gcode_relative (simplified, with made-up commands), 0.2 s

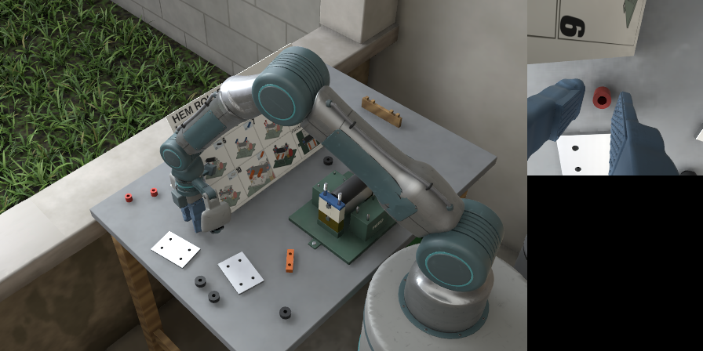R 586 218 31, -6 -1 -100, -100 1 6, 30. Base. Camera -291 669 1189, 56 -42 -72, -62 -78 -3

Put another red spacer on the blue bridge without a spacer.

G91 G1 X1.5 Y-0.1 Z-11.4
